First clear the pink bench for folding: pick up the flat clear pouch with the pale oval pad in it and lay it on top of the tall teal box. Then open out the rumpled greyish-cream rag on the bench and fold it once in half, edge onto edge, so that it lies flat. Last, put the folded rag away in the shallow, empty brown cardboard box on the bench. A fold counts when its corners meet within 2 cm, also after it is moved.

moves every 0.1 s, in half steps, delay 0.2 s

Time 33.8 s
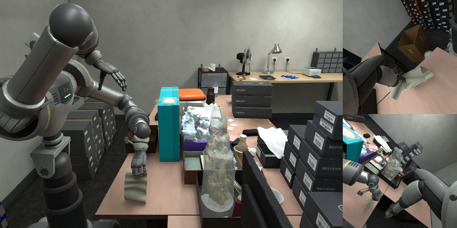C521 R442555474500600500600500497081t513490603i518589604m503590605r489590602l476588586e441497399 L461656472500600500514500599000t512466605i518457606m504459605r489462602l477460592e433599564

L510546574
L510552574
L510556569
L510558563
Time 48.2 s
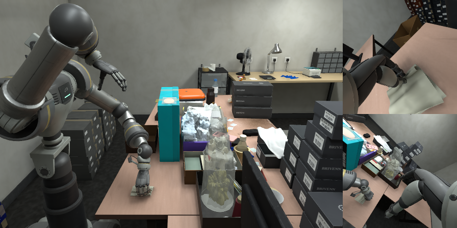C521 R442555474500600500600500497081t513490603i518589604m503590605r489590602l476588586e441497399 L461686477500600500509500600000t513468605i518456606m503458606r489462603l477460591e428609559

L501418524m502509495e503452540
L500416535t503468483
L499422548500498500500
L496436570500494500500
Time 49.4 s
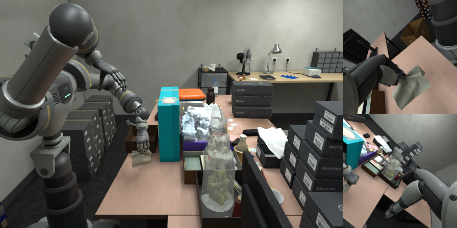C521 R442555474500600500600500497081t513490603i518589604m503590605r489590602l476588586e441497399 L459651524500600500492500600000t514466605i519455606m504459606r489462603l477460591e405572590

L491470609502486501500
L492472607499486502500t503467483
L492474607500486500500i497521490
L491474609500486500500
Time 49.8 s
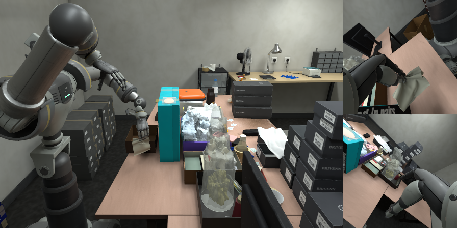C521 R442555474500600500600500497081t513490603i518589604m503590605r489590602l476588586e441497399 L457645544500600500483500599000t513466605i518455606m502461605r489462603l477460591e397562594

L489476608500486500500
L489480608500484500500
L486484609500484500500
L484490610500486500500e485494500
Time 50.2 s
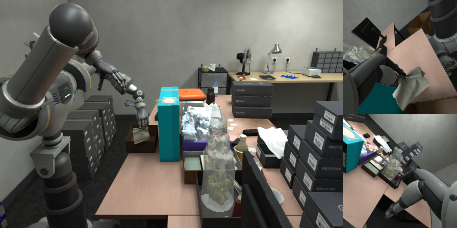C521 R442555474500600500600500497081t513490603i518589604m503590605r489590602l476588586e441497399 L455639571500600500471500596000t514465605i519454607m502461606r489462603l477460591e389549594

L482494610500488500500
L480502609500490500500
L477510610502488501500
L477520605502486501500
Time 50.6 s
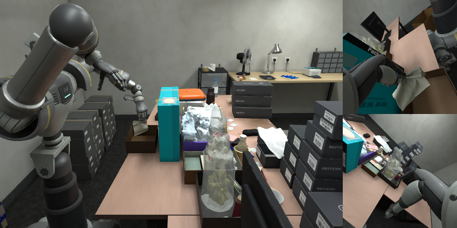C521 R442555474500600500600500497081t513490603i518589604m503590605r489590602l476588586e441497399 L451638591501600499463501593000t514465605i519454607m502460606r489462603l477460591e386548594

L475530600502486501500
L479550586500490500500
L483572565500492500500
L491590535
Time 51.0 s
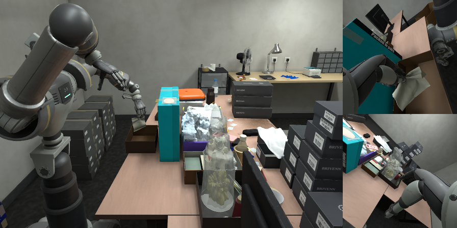C521 R442555474500600500600500497081t513490603i518589604m503590605r489590602l476588586e441497399 L446644616501600500454501589000t513465605i519455607m502460606r489462603l477460591e392557594

L498596514
L504590495
L509578484502500501500e523572477
L518562468e507550483
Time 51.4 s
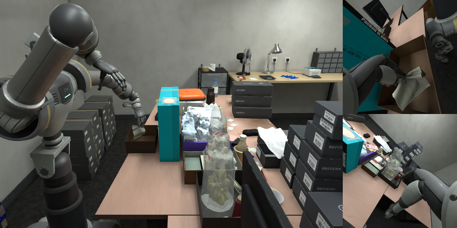C521 R442555474500600500600500497081t513490603i518589604m503590605r489590602l476588586e441497399 L445662620500600499452501588000t513465605i519455607m502460606r489462603l477460591e400570592

L523548456e497530492
L527540451e496520494
L527540453e499524491
L523542460e504534486
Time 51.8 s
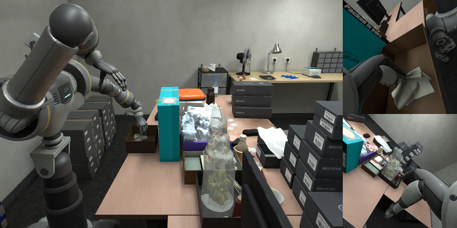C521 R442555474500600500600500497081t513490603i518589604m503590605r489590602l476588586e441497399 L449674612500600500452500588000t513465605i519455607m502460606r489462603l477460591e402582588

L518546467e506544481
L514538478e509540480
L509528484e507530483
L503514493
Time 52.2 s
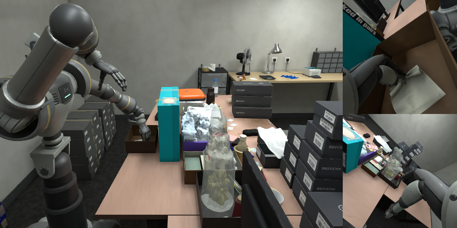C521 R442555474500600500600500497081t513490603i518589604m503590605r489590602l476588586e441497399 L453684604500600500452500588000t513465605i519455607m502460606r489462603l477460591e403589585

L500506496
hold
L500502500
hold
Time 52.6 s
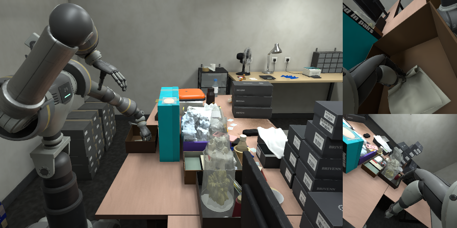C521 R442555474500600500600500497081t513490603i518589604m503590605r489590602l476588586e441497399 L454686603500600500452500588000t513465605i519455607m502460606r489462603l477460591e404593583

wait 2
L496500490
L492500479
L489500474
L491500475e474490511
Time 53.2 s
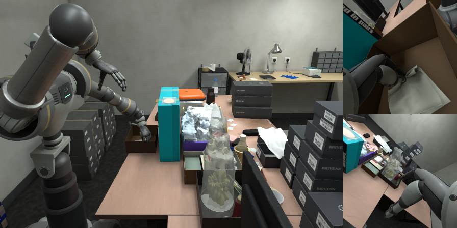C521 R442555474500600500600500497081t513490603i518589604m503590605r489590602l476588586e441497399 L454686601500600500452500588000t513465605i519455607m502460606r489462603l477460591e401591585

L493500475
L494502478i496521490m502508495
L495502487t502478490i497513494m502503497r499495500l499496501
Lt500499497i498497499m500490499r499488501l498488501
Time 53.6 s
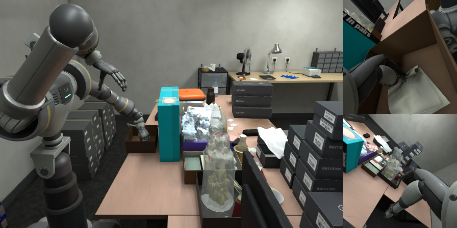C521 R442555474500600500600500497081t513490603i518589604m503590605r489590602l476588586e441497399 L452686597500600500452500588000t513465605i519455607m502460606r489462603l477460591e398589586

Lt498514499i499489499m499487500r500482500l501484501
Lt498517499i501487499m499483500r500487500l500486500
Lt498517500i501489499m500487500r501492499
Lt499511500i500495499m500494499r501494499l501494499
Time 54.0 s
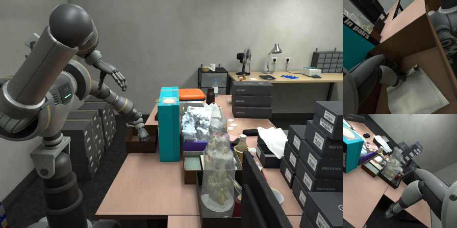C521 R442555474500600500600500497081t513490603i518589604m503590605r489590602l476588586e441497399 L451686595500600500452500588002t514466604i517450606m504452605r489452603l475450592e397588587

Lt499505501i499500500m500499500
L500498500t500500501i500501500
L500484500t500498500i500501500l500499500
L501468503t501500500i500498500m500498500r500497500l500497500
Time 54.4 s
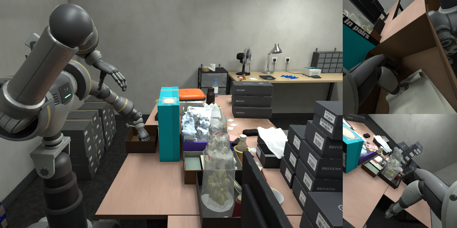C521 R442555474500600500600500497081t513490603i518589604m503590605r489590602l476588586e441497399 L451686595500600500452500588030t512483604i518440605m504441605r490442602l477440592e397588587

L507462514t500502500i500496500m500496500r500496500l500496500
L511466526i500497500
L514478534
L513486531
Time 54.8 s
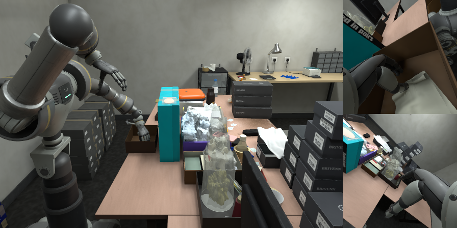C521 R442555474500600500600500497081t513490603i518589604m503590605r489590602l476588586e441497399 L452681596500600500452500588030t513482604i518439605m503439605r490438602l477437592e396584589

L507494518
hold
hold
L500500500
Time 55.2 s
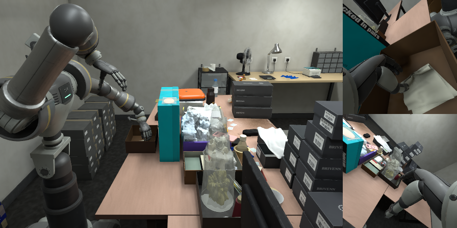C521 R442555474500600500600500497081t513490603i518589604m503590605r489590602l476588586e441497399 L454677602500600500452500588033t513483605i518438605m503437605r490437602l477436592e398585588

Lt500499500i500501500m500502500r500501500l500502500
L500502504500494500500t500495500m500501500r500502500
L502506510500486500500t501490498i500504499m500502499
L503510514500478500500t500499500i500500501m500501500
L504512517500474500500t500503500i500500501
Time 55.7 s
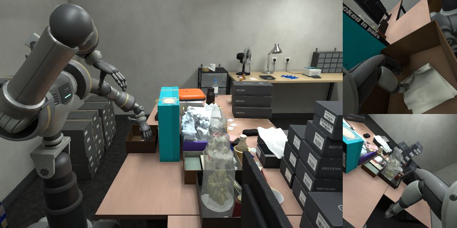C521 R442555474500600500600500497081t513490603i518589604m503590605r489590602l476588586e441497399 L454677602500600500451500587031t513482605i518438605m503438605r490437602l477437592e398585588

L503512514500476500500
L502514510500482500500
L502522505500490500500i500500499e499528487
L501528503e504540480
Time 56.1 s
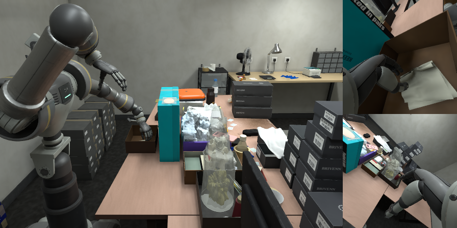C521 R442555474500600500600500497081t513490603i518589604m503590605r489590602l476588586e441497399 L455680606500600500437500577029t513481604i518439606m503439605r490439602l477437592e397587588

L499530502500498500500
L502526501
L500516500
Lt500502500i500498500m500497500r500498500l500498500
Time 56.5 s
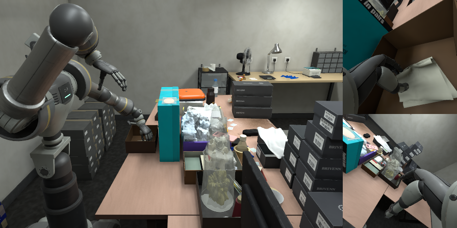C521 R442555474500600500600500497081t513490603i518589604m503590605r489590602l476588586e441497399 L455685606500600500433500574030t513482604i518439605m503439605r490439602l477437592e398593584

L497506501t499503500i500497500m500496500
L497506503l500498500
L494506504t499507501i500494501m500494501r500497500l500496500
L494506504t499506501i500496501m500496501r500498500l500498500
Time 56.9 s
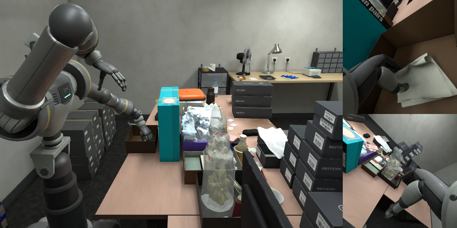C521 R442555474500600500600500497081t513490603i518589604m503590605r489590602l476588586e441497399 L455686607500600500433500574031t513482604i518439605m504438605r490437602l477436592e399595583

L494506504t500510500i500492500m500492500r500495500l500495500
L494506504t500510500i500493500
Lt500510500i500493500m499494500
L497504501t500508500
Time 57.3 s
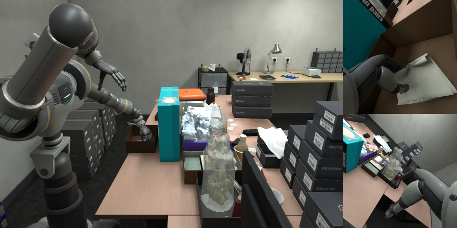C521 R442555474500600500600500497081t513490603i518589604m503590605r489590602l476588586e441497399 L455686608500600500433500574041t512487604i518433605m504432605r490433602l477431592e399595583

L498492499
L497476497t501500500i500499500m500498500r500501500l499501500
L489464489t501485499i500507500m501503500r500503500l499503500
L483462480t502473496i500514499m501507499
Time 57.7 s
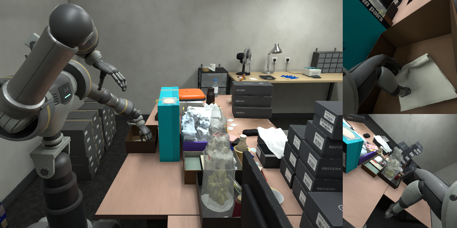C521 R442555474500600500600500497081t513490603i518589604m503590605r489590602l476588586e441497399 L454685608500600500433500574054t512495604i518428605m503428605r490432602l477430592e397593585

L482468477t502468492i500517498m500509499l500502500e461456520
L485476479t499508501i500498500m500501500r500498500l500497500e466470514
L490488487t499515503i500495501m500501501r500501500l500501500
Lt499521504i500490501m500497501r500498500l500498500
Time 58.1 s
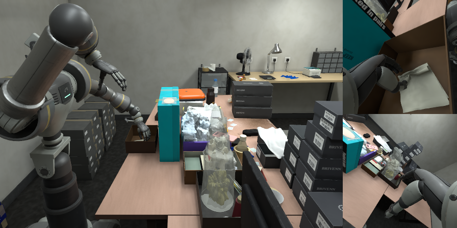C521 R442554474500600500600500497081t513490603i518589604m503590605r489590602l476588586e441497399 L451678604500600500433500574016t514467600i518442604m503435604r490434602l477433592e389583590

hold
Lt500505500
L498500499498502499500t500496500i500502500m500502500r500502500l500502500
L493502497496508498500t500494500i500505500m500505500r500505500l500505500
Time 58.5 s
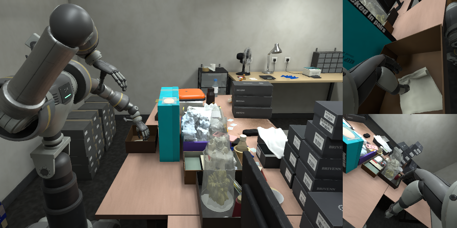C521 R442555474500600500600500497081t513490603i518589604m503590605r489590602l476588586e441497399 L450677603500600500433500574042t513487605i518433605m503433605r490433602l477431592e388582590

L486504496495514496500m500505500l500505500
L476508496492522494500t500496500i500505500m500505500r500505500l500505500e494528489
L469510496490528493500i500502500m500501500r500504500l500504500e495536485
L471512496490528493500t501488498i500506499m500503499
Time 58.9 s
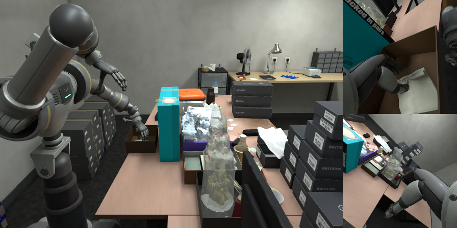C521 R442555474500600500600500497081t513490603i518589604m503590605r489590602l476588586e441497399 L449677602502600498437503578035t513484605i518436605m503436605r490436602l477435592e388584589

L477514497492526494500t500499500i500502500m500502500
L484520496t500492498i500505499m500504499
L491526496498506499500t499505501i500499501m500501501
L496530500i500499500
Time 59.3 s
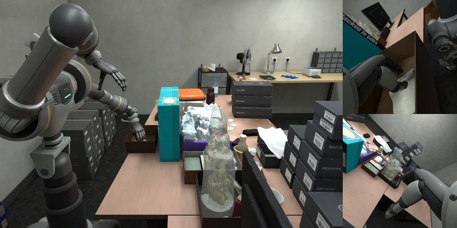C521 R442555474500600500600500497081t513490603i518589604m503590605r489590602l476588586e441497399 L443680601505599490454512588023t513476604i518441605m503440605r490440602l477438592e389591586

L500530500502500501500m500499500
L502520501507500503500
L501508498512500507500
L499508497512500507500
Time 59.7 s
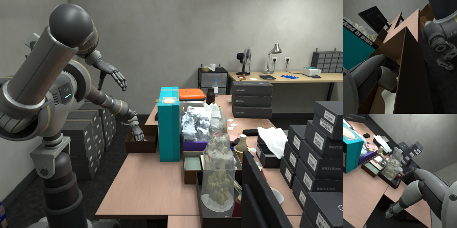C521 R442555474500600500600500497081t513490603i518589604m503590605r489590602l476588586e441497399 L442686601505599489456512589027t512480605i518441605m503441606r490440602l477438592e392597583

L499508497511500505500
L500508496507500503500t499503500
Lt499505500i500498500m500498500r500498500l500498500
L502506494t499509500i500494500m500495500r500495500l500495500
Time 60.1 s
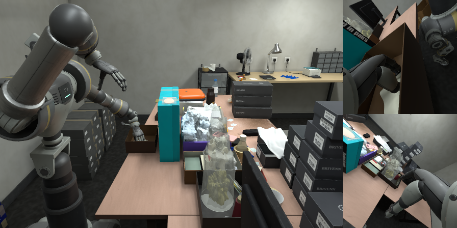C521 R442555474500600500600500497081t513490603i518589604m503590605r489590602l476588586e441497399 L442686601501600498456503590026t513479604i518440605m503441605r490440602l477438592e390594585

L504506491t500512500i500491500m500492500r500493500l500493500
L505506489t499512500i500491500m500492500
L503506493t499511500i500493500m500493500
L500506496m500495501
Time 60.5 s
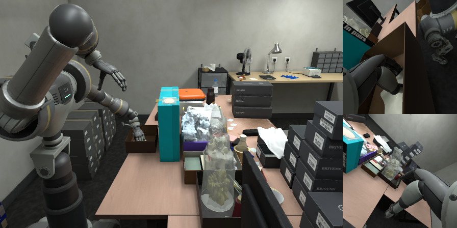C521 R442555474500600500600500497081t513490603i518589604m503590605r489590602l476588586e441497399 L443686600501600499456501590035t513484604i518436605m503437605r490436602l477434592e389593585

L499502497i500501501m500499501
L498488499t499501501i500501501m500500501r500501500l500501500
L503472503t501488500i500506500m500503500r500503500l500503500
L517462505t502475497i500510499m500505499
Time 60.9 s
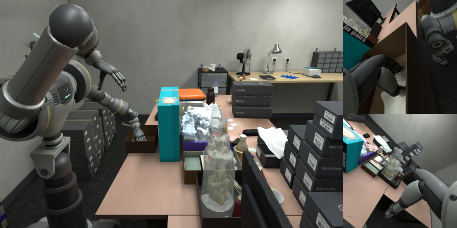C521 R442555474500600500600500497081t513490603i518589604m503590605r489590602l476588586e441497399 L443686598500600499456501590048t512491604i518430605m503430605r490433602l477431592e389593585

L530462506t500499500i500501500m500502500r500499500l500499500
L535466509t499507500i500498500
L530476511
L518488508
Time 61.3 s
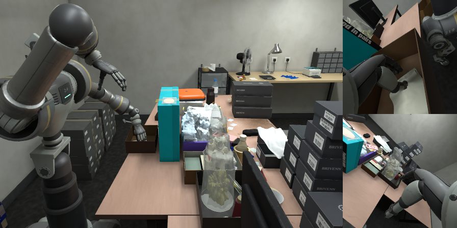C521 R442555474500600500600500497081t513490603i518589604m503590605r489590602l476588586e441497399 L447679600501600499456501590032t513480604i518436605m503434605r490435602l477433592e390588588

L506496500
hold
L500500500
L500496500
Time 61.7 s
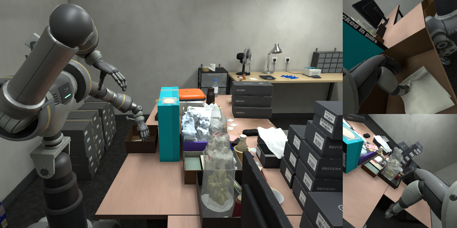C521 R442555474500600500600500497081t513490603i518589604m503590605r489590602l476588586e441497399 L451676601501600499456501590042t512488604i518434605m503433606r490433602l477431592e392588588

L498478499e497472512
L496456498
L495434496
L495424491502500501500t501501501i500498500m500499500r500498500l500498500
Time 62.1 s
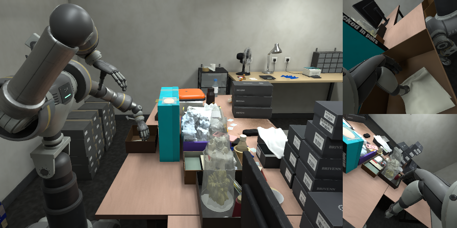C521 R442555474500600500600500497081t513490603i518589604m503590605r489590602l476588586e441497399 L451674601501600499456501590042t512488604i518434605m503433606r490433602l477431592e391585589

L497438492t501505501i500495500m500495500r500495500l500495500
L498462490t500508500i500492500m500492500r500492500l500492499
L498476490t500510500i500490500m500490500r500490500l500491498e531444504
Re500500500 L497476492e522452500
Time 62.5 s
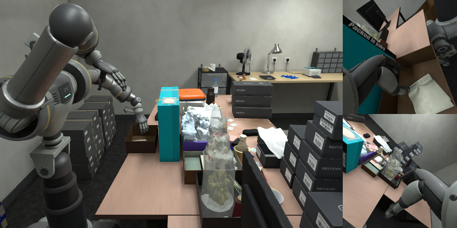C521 R442555474500600500600500497081t513490603i518589604m503590605r489590602l476588586e441497399 L450660599500600500456500590045t513490605i518432605m503432606r490431602l477429592e391566594

L493474495e507464503
Re500500500 L495470496500500500500e493470501
Re500502500 L488460486e482460501
L478442471m500499500e470436498
